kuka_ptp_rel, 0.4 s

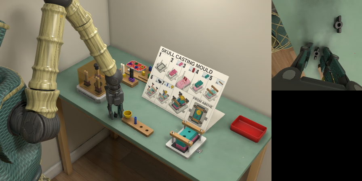R joints 149 -9 -17 136 47 -23 80, 511 -301 23, 1 0 -100, 72 -70 0, 33. Torso joints 536. Base. Camera -669 -1052 1230, 70 38 -60, 47 -88 0

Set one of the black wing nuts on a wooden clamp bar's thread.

PTP_REL {A1 -0.06, A2 0.04, A3 0.02, A4 -0.01, A5 0.02, A6 0.01, A7 0.00}
GRIP(0.3)
